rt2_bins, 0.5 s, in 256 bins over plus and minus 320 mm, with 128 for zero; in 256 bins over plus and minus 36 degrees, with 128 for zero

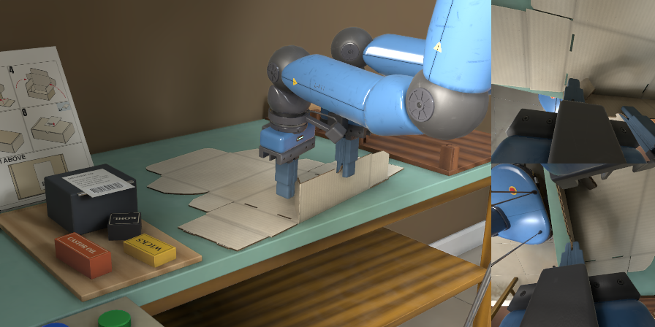R 446 -47 65, 0 1 -100, 100 -1 0, 2. L 488 82 51, 11 -10 -99, -2 -99 10, 0. Base. Camera -181 964 466, 62 -72 -32, -76 -65 0

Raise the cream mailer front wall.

0 128 128 128 128 128 128 254 131 124 131 126 129 128 254 128 128 128
